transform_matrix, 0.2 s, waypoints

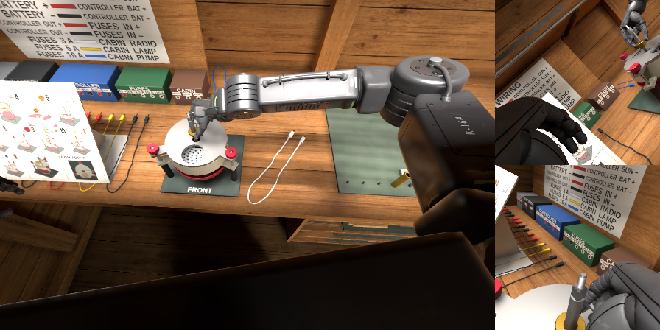R 493 74 1006, -16 46 -87, 95 32 0, 14, tips 13 21 105, 13 58 105, 5 37 56, -8 35 50, -18 34 45. L 341 441 1031, 37 -21 -91, -78 45 -42, 32, tips 13 -17 105, 20 -62 105, 5 -61 105, -8 -34 56, -18 -33 50. Base. Camera 119 -8 1444, 49 -8 -87, -15 -99 0
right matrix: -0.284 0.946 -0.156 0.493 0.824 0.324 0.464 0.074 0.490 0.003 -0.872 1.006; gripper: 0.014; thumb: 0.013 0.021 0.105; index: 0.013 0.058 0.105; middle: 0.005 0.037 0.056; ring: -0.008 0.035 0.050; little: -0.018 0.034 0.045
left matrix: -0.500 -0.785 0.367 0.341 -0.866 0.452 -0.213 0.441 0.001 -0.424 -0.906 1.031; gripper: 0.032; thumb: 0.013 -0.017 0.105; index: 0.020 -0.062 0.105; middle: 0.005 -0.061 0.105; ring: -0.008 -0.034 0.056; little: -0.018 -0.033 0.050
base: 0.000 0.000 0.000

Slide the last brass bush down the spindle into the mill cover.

right matrix: -0.285 0.946 -0.154 0.492 0.824 0.324 0.464 0.073 0.489 0.005 -0.872 0.995; gripper: 0.000; thumb: 0.013 0.028 0.104; index: 0.014 0.052 0.104; ring: -0.008 0.034 0.050
left thumb: 0.013 -0.017 0.104
